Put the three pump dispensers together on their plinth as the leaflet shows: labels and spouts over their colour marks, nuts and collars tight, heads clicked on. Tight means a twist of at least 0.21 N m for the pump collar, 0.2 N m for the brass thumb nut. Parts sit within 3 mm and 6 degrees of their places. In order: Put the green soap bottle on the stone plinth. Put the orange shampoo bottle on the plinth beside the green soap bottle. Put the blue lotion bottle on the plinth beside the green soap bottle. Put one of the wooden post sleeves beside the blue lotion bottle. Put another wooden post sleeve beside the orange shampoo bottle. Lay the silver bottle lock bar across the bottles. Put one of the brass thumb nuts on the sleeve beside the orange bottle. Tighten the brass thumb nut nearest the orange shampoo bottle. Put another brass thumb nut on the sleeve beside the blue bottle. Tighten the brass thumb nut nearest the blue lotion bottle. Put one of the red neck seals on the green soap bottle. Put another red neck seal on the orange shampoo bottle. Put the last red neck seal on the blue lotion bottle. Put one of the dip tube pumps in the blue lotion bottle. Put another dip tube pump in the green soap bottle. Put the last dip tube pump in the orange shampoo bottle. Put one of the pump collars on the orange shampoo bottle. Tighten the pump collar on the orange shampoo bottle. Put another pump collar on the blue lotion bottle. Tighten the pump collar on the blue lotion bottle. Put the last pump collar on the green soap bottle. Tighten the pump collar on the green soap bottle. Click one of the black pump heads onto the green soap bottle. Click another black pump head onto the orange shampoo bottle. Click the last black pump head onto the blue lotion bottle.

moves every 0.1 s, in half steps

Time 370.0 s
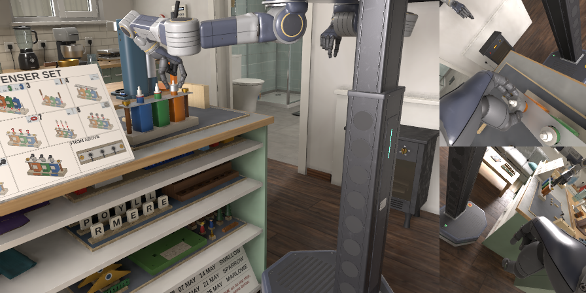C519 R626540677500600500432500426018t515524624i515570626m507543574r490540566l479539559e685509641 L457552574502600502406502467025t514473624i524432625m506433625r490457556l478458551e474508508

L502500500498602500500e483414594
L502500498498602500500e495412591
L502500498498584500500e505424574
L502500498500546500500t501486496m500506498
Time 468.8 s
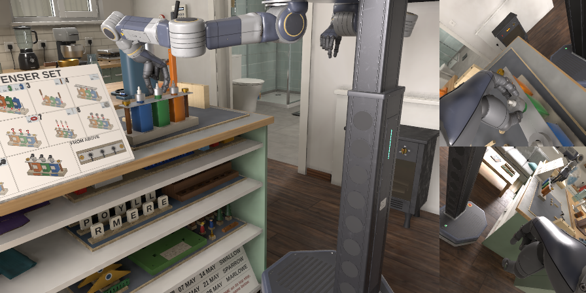C519 R626540678500600500432500426018t515524624i515570626m507543574r490540566l479539559e685509641 L445554560500600501423501436026t514473624i524433625m506433625r490457556l478458550e478510496

Lt500488497i499505499m500505499
hold
hold
Lt500493498i499503499m500504499
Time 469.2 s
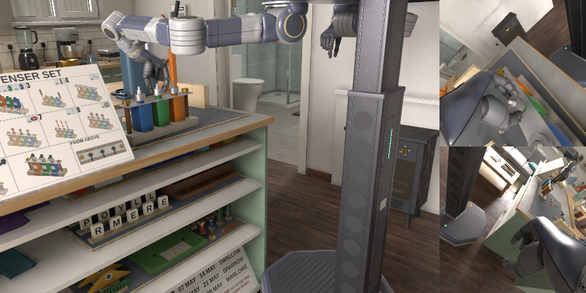C519 R626540677500600500432500426018t515524624i515570626m507543574r490540566l479539559e685509641 L445553560500600500423500436026t514473624i524433625m506433625r490457556l478458550e478509496

L502500498500492500500t500498500i500501500m500501500
L502500498500456500500t500501500i500499500m500499500
L500500498500418502500t500502500i500497500m500497500e541508430
L502500496500398502500t501503500i500496500m500496500
